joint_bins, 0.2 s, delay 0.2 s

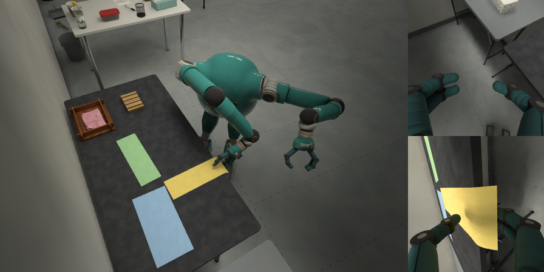R joints 150 -6 -121 82 -84 90 156, 467 63 0, 57 -58 -58, -39 44 -81, 55, tips 0 -37 145, 12 36 147, -12 36 147. L joints 21 95 38 122 -101 88 -41, 498 422 189, 57 12 -82, 20 -98 0, 56, tips 0 37 134, 12 -36 136, -12 -36 136. Torso joints 318. Base. Camera 1187 127 1136, -61 -13 -78, -26 97 4

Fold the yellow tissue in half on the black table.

130 130 132 129 130 128 127 98 128 128 128 128 128 128 128 128 128 128 128 128 128 128 128 128 112 128 128 128 128 128 128 128 128 128 128 128 128 128
